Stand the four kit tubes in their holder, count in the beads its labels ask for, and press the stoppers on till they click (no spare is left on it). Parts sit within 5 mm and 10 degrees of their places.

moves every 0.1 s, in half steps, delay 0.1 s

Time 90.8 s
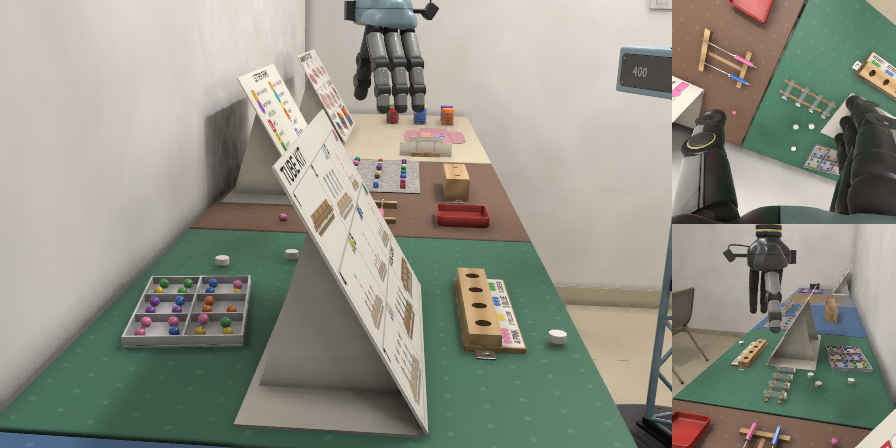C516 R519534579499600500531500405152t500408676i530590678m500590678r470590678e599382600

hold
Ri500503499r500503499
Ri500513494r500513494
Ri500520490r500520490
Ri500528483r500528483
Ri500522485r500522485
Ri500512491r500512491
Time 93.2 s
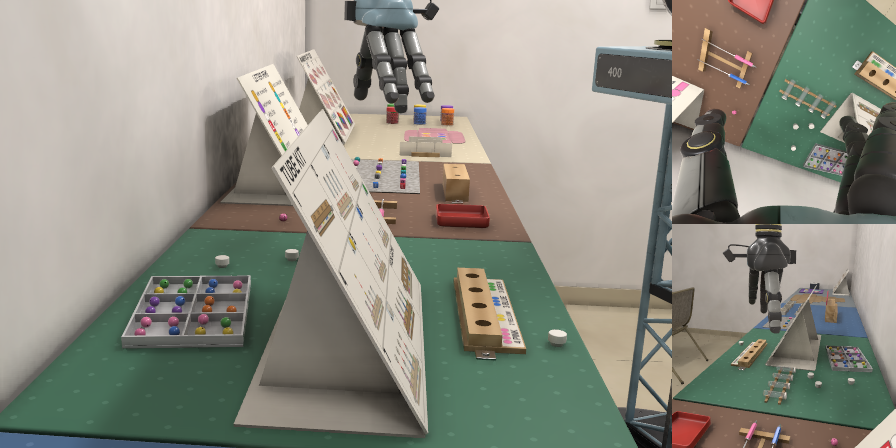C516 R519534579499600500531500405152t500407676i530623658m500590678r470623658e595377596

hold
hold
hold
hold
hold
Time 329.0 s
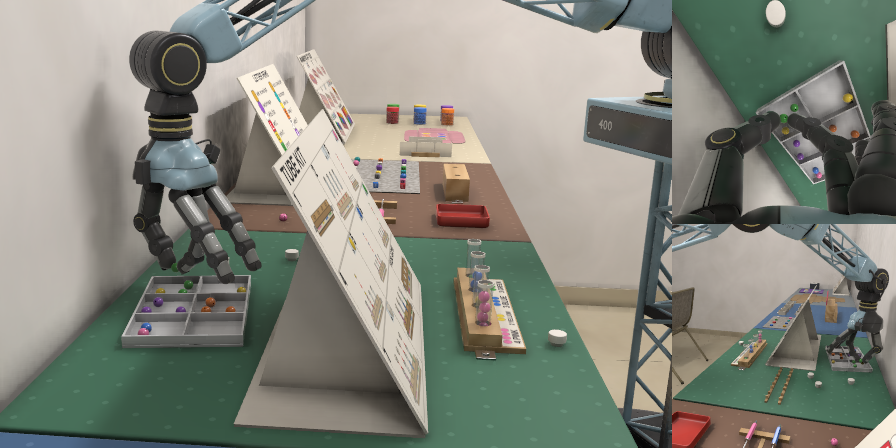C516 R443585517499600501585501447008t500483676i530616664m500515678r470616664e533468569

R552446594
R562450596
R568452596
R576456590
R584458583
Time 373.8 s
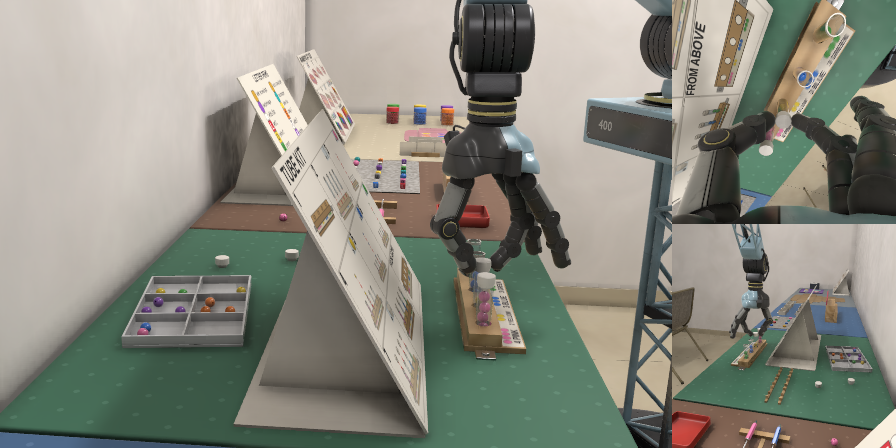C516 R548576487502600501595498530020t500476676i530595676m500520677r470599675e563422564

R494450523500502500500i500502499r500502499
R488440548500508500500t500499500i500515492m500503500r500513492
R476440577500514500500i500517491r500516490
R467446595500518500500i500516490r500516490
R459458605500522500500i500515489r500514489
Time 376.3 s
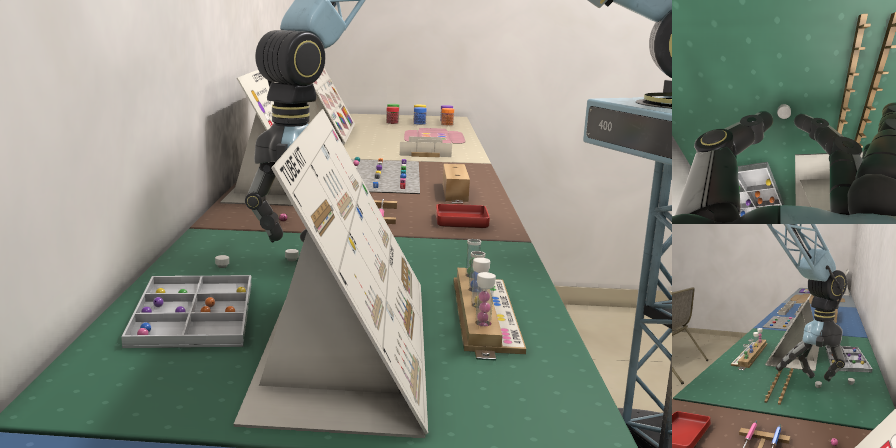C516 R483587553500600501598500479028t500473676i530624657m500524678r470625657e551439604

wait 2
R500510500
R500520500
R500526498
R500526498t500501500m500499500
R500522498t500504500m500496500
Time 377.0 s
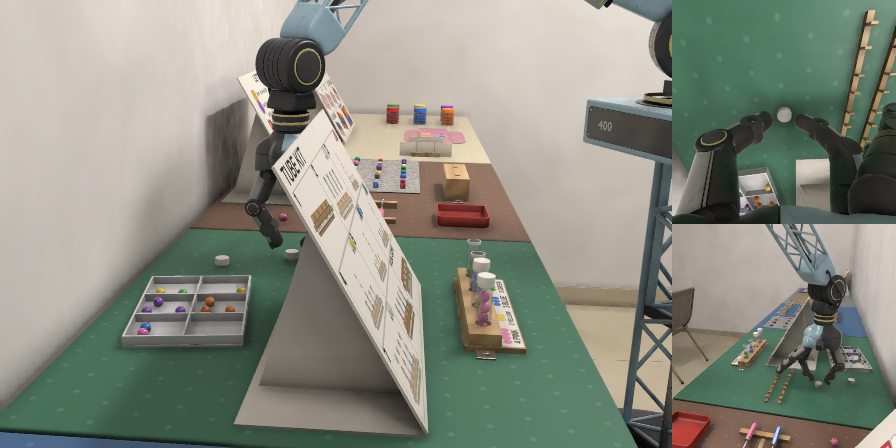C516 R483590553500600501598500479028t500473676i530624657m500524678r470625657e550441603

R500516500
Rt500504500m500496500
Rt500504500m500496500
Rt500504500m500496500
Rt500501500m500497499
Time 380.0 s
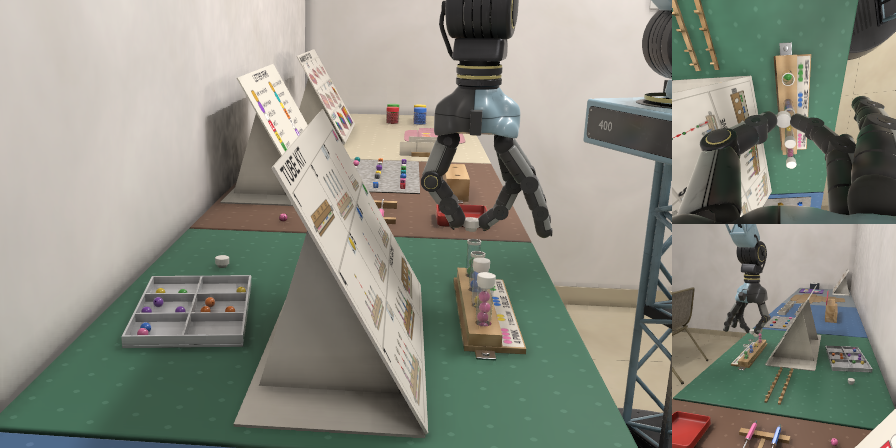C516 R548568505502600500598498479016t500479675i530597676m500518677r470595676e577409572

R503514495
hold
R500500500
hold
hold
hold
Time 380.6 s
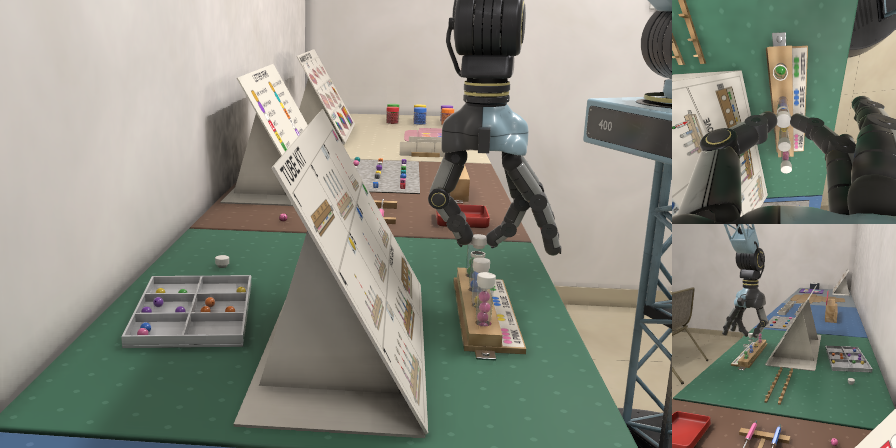C516 R550572502502600500598498479016t500479675i530597676m500518677r470595676e574411569

hold
R500502500
R500506500
R500508502
R500506502
R500506500
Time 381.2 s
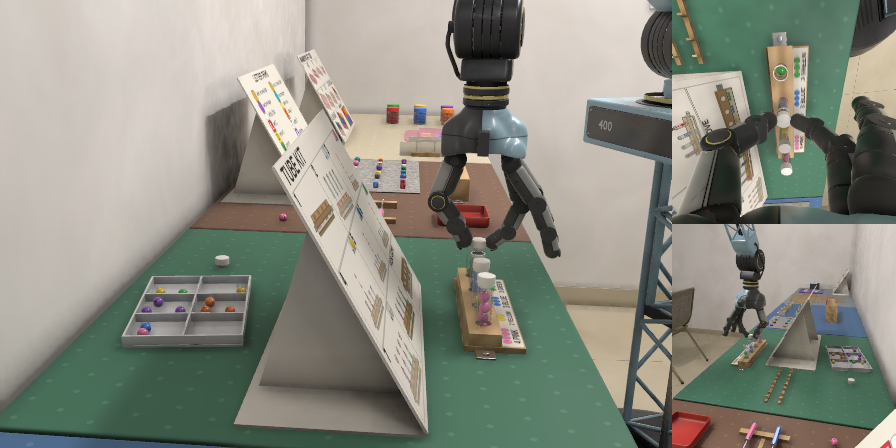C516 R550573503502600500598498479016t500479675i530597676m500518677r470595676e573412569

R500508500
R500508500
R500508500
R500508500
R500508500
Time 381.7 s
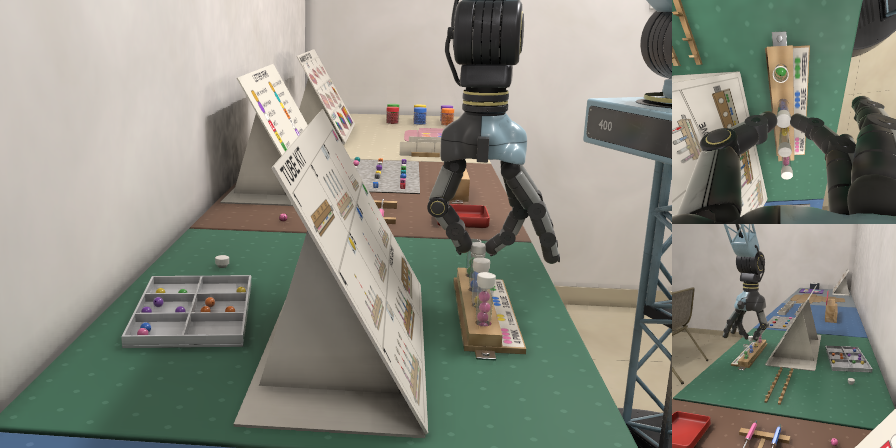C516 R550575503502600500598498479016t500479675i530597676m500518677r470595676e572413568

hold
R500504500
hold
R500504500
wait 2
R500502500t500506498m500490497
Rt500500501m500499500
Rt500499500m500501500
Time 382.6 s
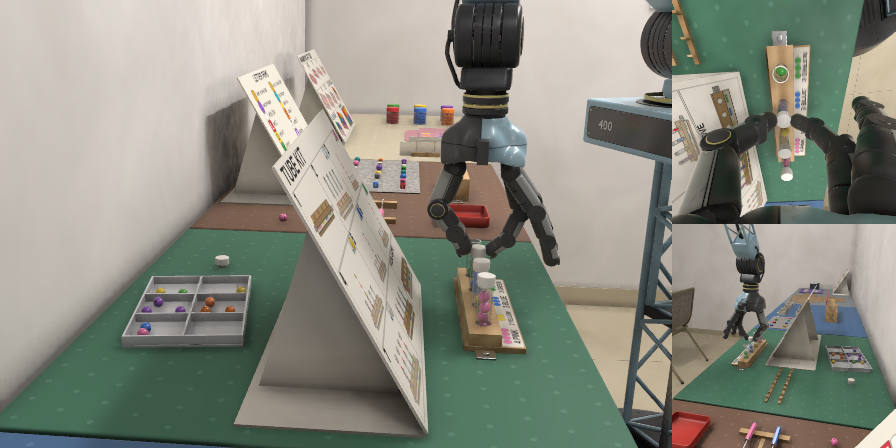C516 R550576502502600500598498479016t500479675i530597676m500518677r470595676e572413567

hold
Rt500499499
R500496500m500501500
R500480502t500497500m500502500
R497462505t500497500m500503500
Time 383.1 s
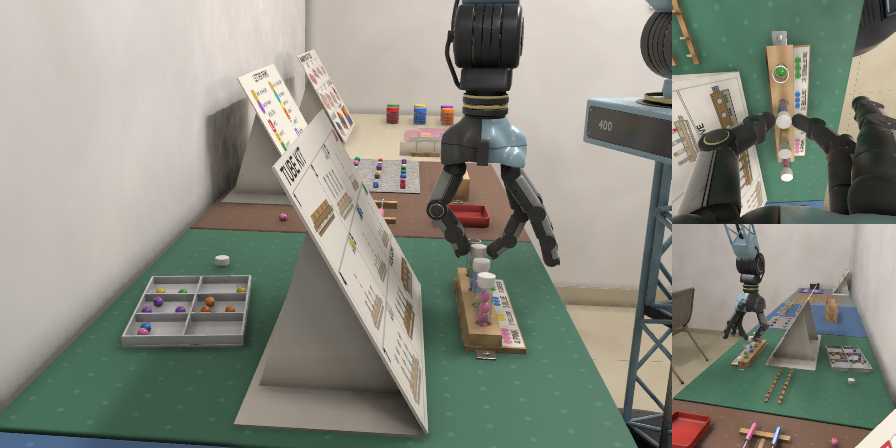C516 R550576502502600500598498479021t500476675i530597676m500521678r470595676e572413567

R483444525t500498500i500502499r500502499
R467434549i500514492m500502500r500515492
R444436572t500499500i500517490r500520488
R426448586i500516490m500501500r500520487
R413464591t500499501i500513490r500515489
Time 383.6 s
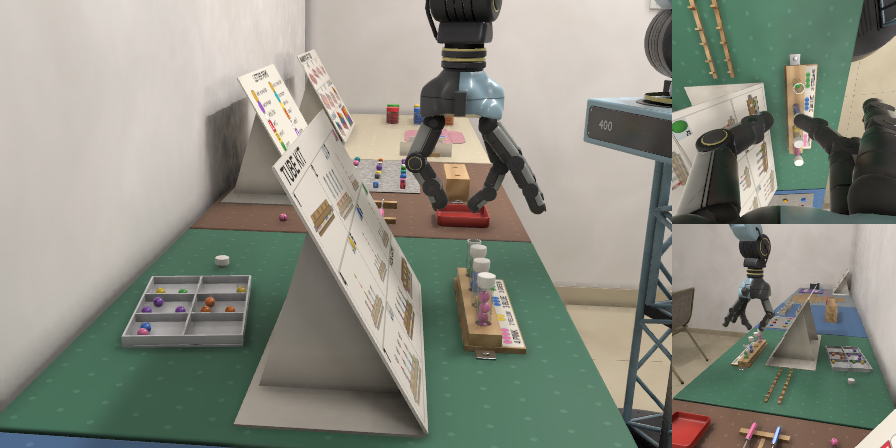C516 R541560514501600500598499479026t500474675i530611668m500524678r470610668e580407579

R405476589i500510492r500510492
R398486583502500500500i500508493m500501500r500506495
R392496576
R386508566r500502498
R384516557
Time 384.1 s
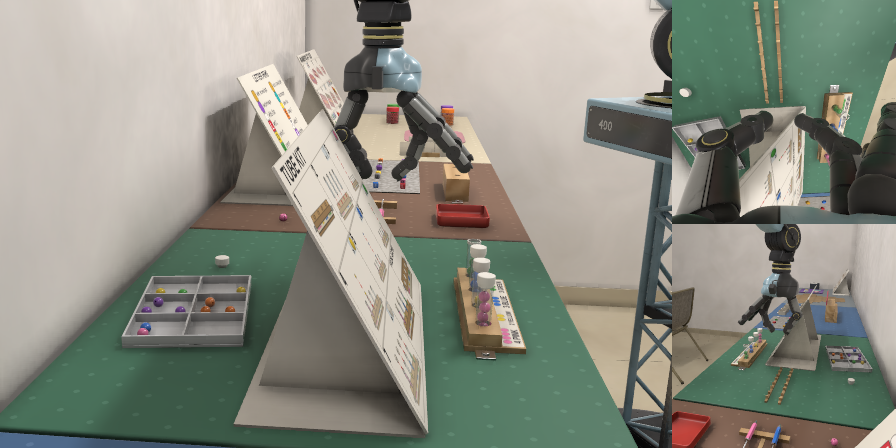C516 R515556536502600500598498479028t500473676i530623658m500525678r470623658e578410596

R380526548i500501499
R378534539501500504500
R378544526
R379552514
R382562501e422592490
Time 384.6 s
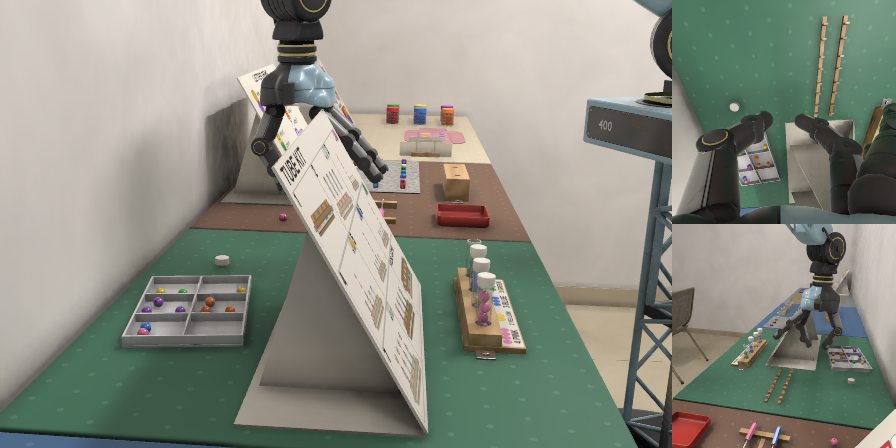C516 R483564547502600500598498479028t500473676i530625657m500525678r470624657e561426602

R388570492e426596483
R403574483e433594472
R421572480
R447560480
R470542486
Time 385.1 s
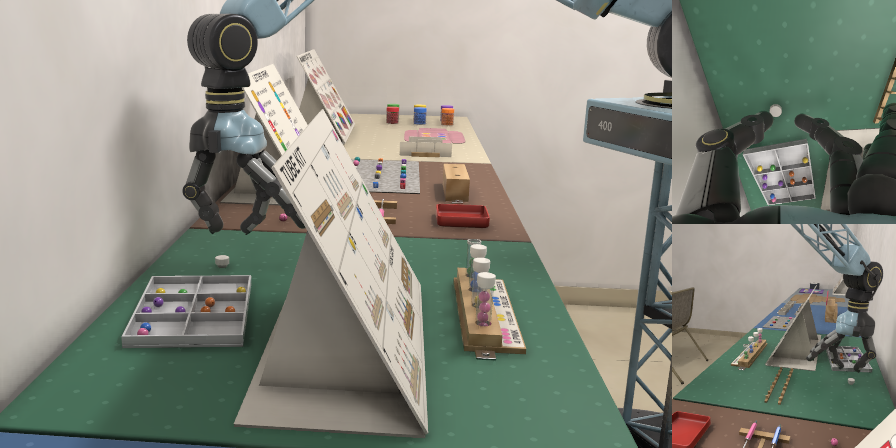C516 R457582545502600500598498479028t500473676i530625657m500525678r470624657e542452598

R489522493
hold
hold
R500498498
R500500498500500502500
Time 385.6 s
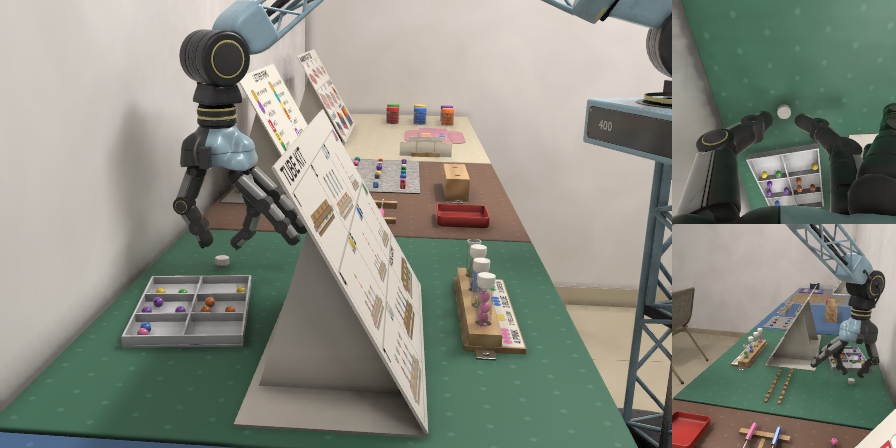C516 R455586544501600500598499479028t500473676i530625657m500525678r470624657e539457595

hold
hold
hold
R500510498
R500520498
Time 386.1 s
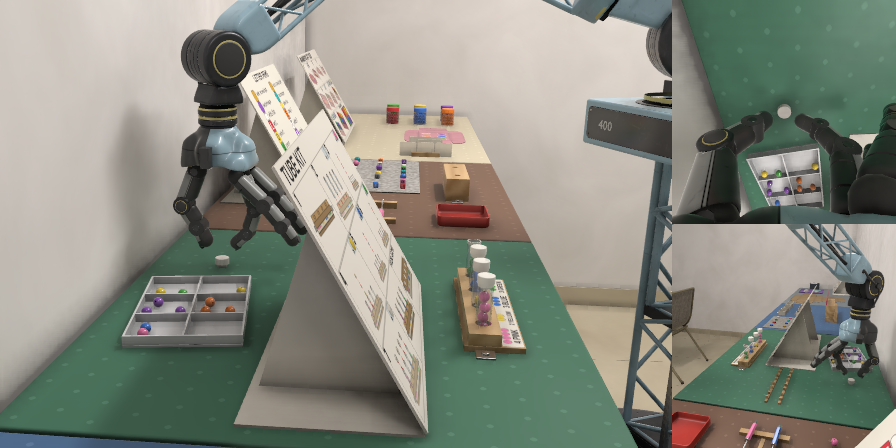C516 R455587544500600500598500479028t500473676i530625657m500525678r470624657e539456595

R500528498
R500528500t500502500m500499501
R500524500t500506500m500496501
R500516500
R500508500t500505500m500494500
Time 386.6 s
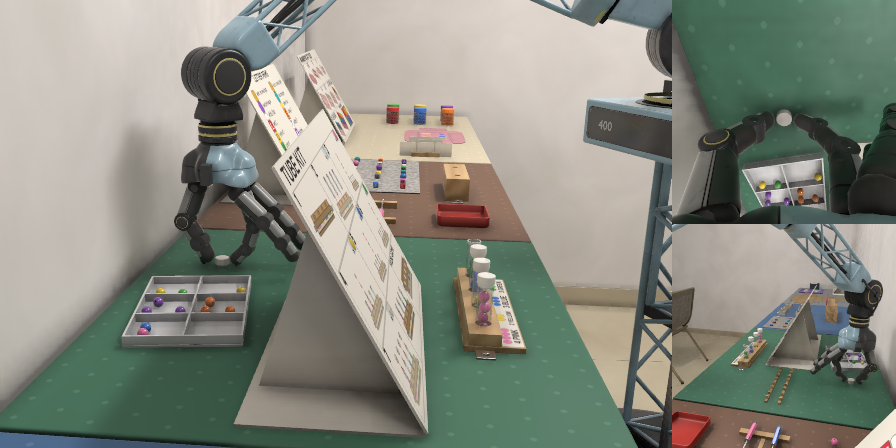C516 R455593543500600500598500479026t500475676i530625657m500524678r470624657e537460594

Rt500505500m500494500
Rt500503499m500495498
Rt500507497i500495504m500488495r500496504
Rt500512495i500493506m500480492r500493506
Rt500513494i500493506m500479491r500493506
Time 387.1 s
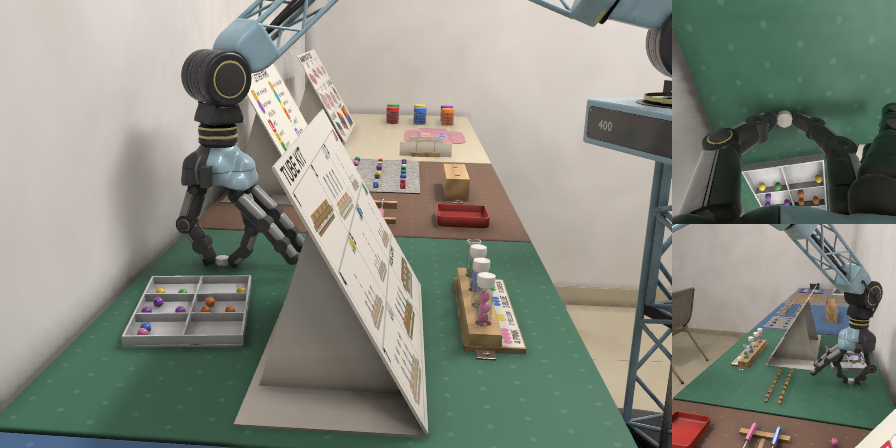C516 R455594543500600500598500479017t500479676i530622659m500520678r470623658e537461594

Rt500513495i500492506r500492506
Rt500513495i500492506r500492506
R500496500i500492505m500479491r500492506
R500484500i500492505r500492505
R506470501i500492505r500492505
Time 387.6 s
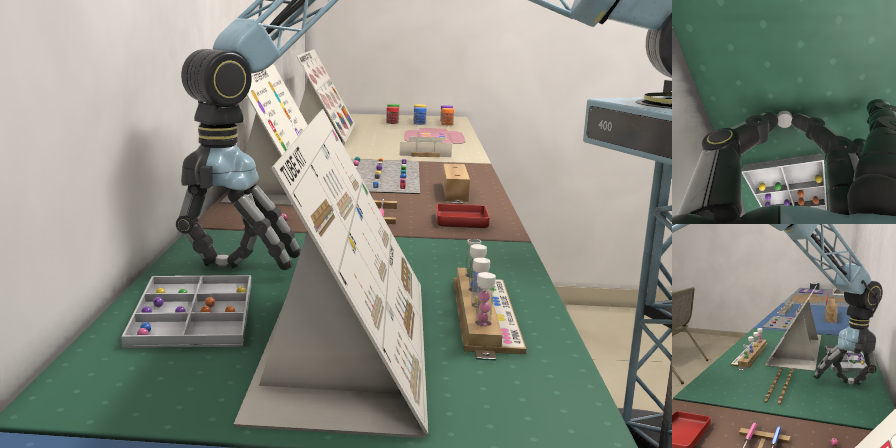C516 R455593543500600500598500479016t500480675i530610668m500520678r470611668e537461594

R527452509i500492505r500492505
R552440515i500492505r500492505
R580434516i500491504
R601440516
R613446510e564414525
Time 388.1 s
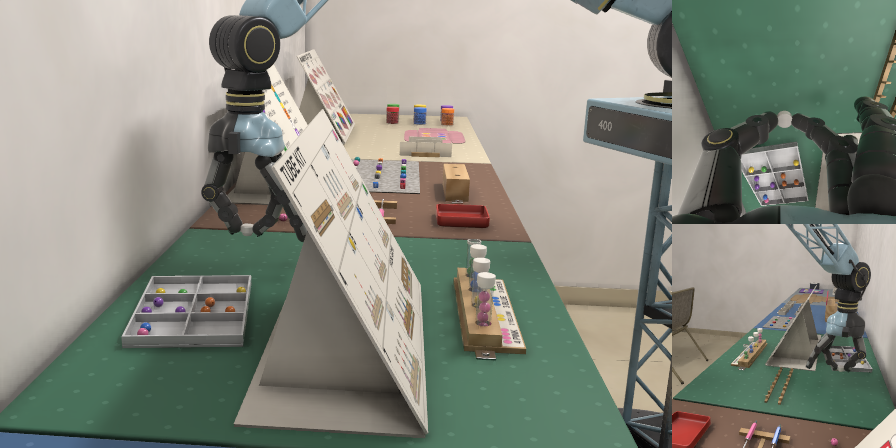C516 R465581546499600500598501479016t500480675i530599674m500520678r470600674e545446598

R616452505i500498501
R617456495
R617460485499500496500
R619464477
R619468471
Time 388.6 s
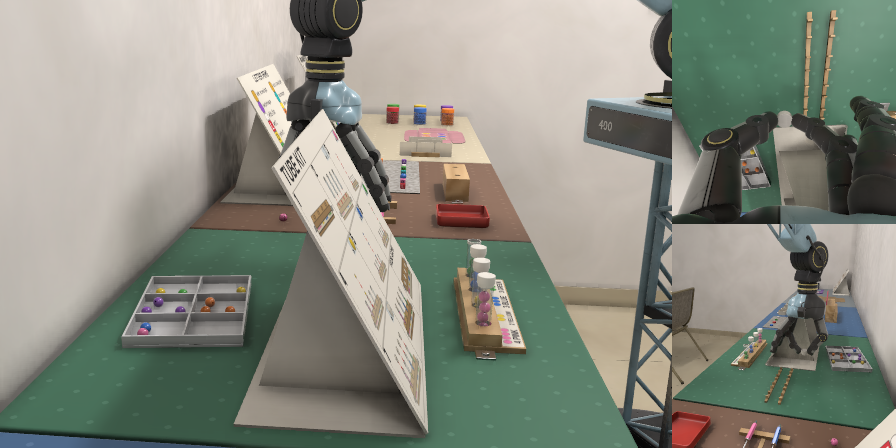C516 R498568545499600500598501479016t500480675i530594676m500520678r470599675e564424601

R617472462501500496500
R615478453
R611486444
R609494439499500496500
R604508434
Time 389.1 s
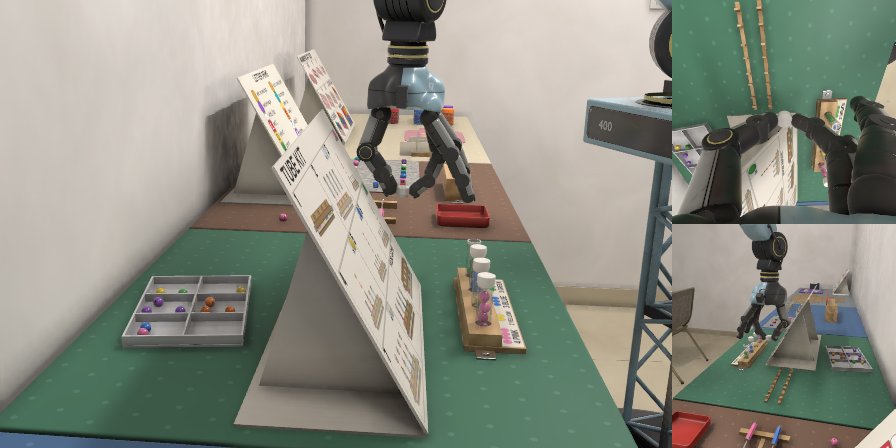C516 R529562533500600500598500479016t500480675i530594676m500520678r470599675e579409593

R595520434
R579532442
R559538455
R536536474
R518528486
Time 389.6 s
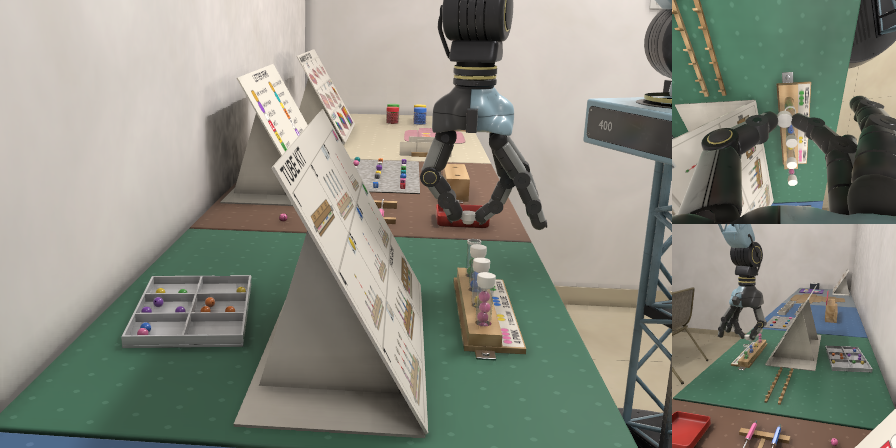C516 R548568519501600500598499479016t500480675i530594676m500520678r470599675e581406580

R507514496
hold
hold
hold
R500500500
hold
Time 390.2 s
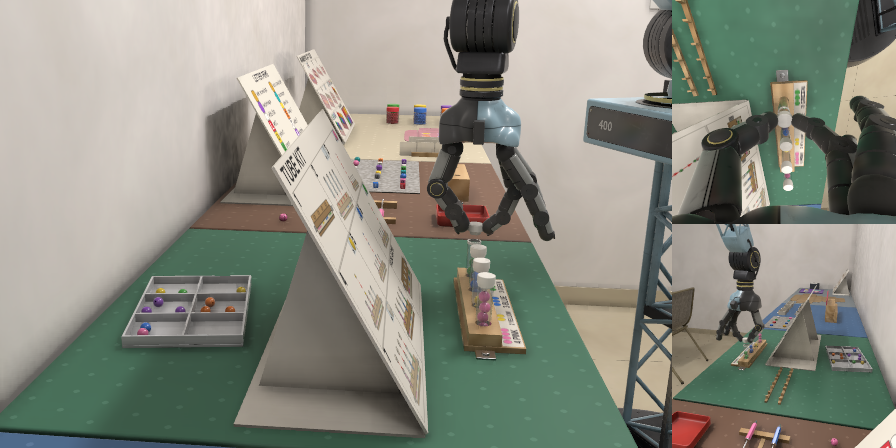C516 R551572518502600500598498479016t500480675i530594676m500520678r470599675e579408577

hold
R500502500
R499506498
R499508498
R498510500
R500510502
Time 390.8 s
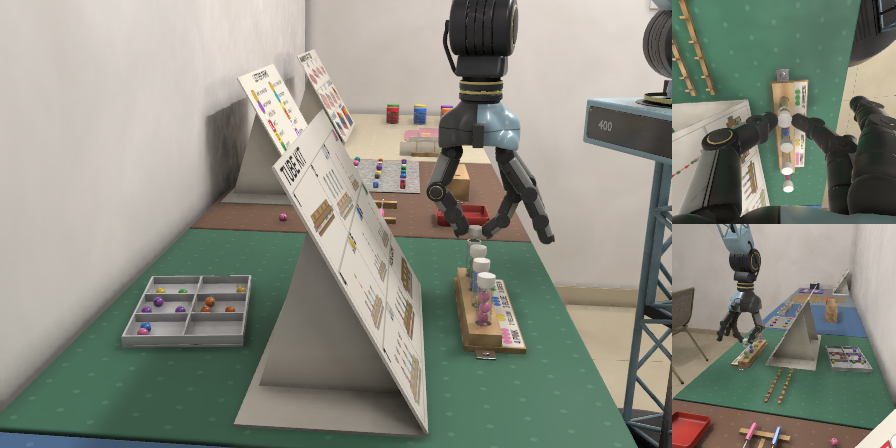C516 R551573517502600500598498479016t500480675i530594676m500520678r470599675e578408576

R500510502
R500508500
R500508500
R500506500
R500506500
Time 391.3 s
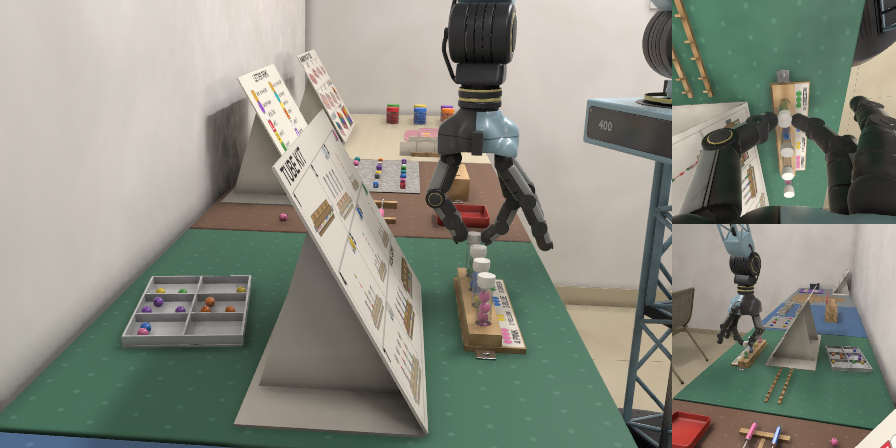C516 R551576517502600500598498479016t500480675i530594676m500520678r470599675e576410575

R502506500
R500506500
R500506500
hold
hold
R500504500t500506498m500489497
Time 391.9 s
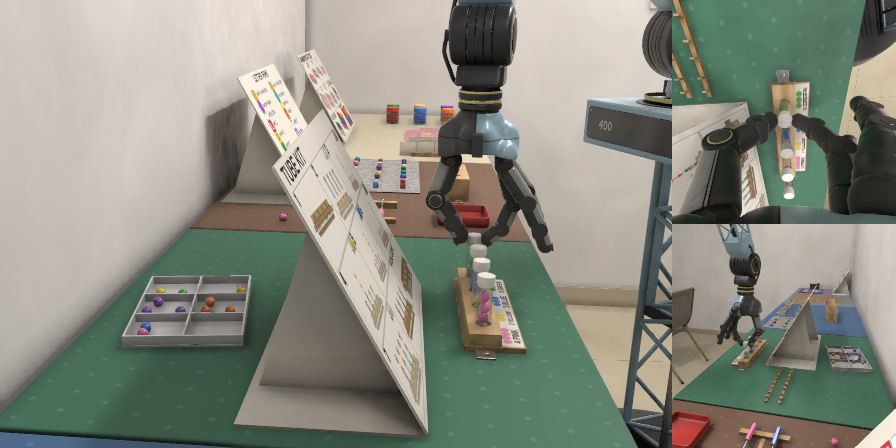C516 R551576517502600500598498479016t500480675i530594676m500519678r470599675e576410575

R500502500t500499500m500499500
Rm500501500
Rt500499500
hold
hold
R500490502t500496500m500503500
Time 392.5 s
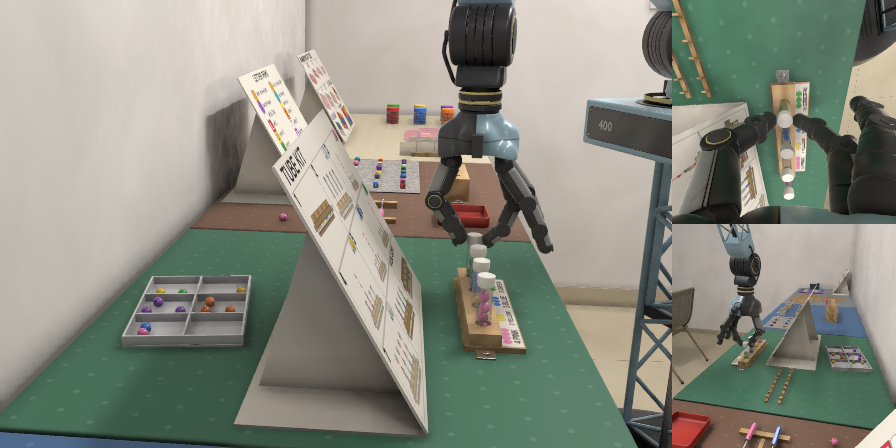C516 R551576517502600500598498479020t500478675i530594676m500522678r470599675e576410575

R500478500t500491500i500513494m500508500r500511494
R500462500t500487500i500520489m500511500r500518488
R500448500t500488500i500523486m500511500r500517488
R500432500r500508493
R500420500i500511491r500507494
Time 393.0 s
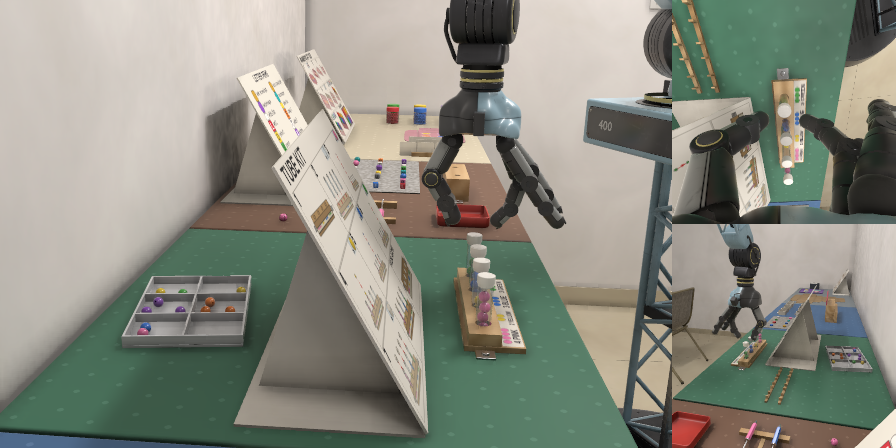C516 R551567517502600500598498479044t500466676i530616664m500533678r470612667e581406578

R500418500m500501500
R500424500i500504496
R500442500i500505496
R500462500i500503497
R500482500i500504496e508496510
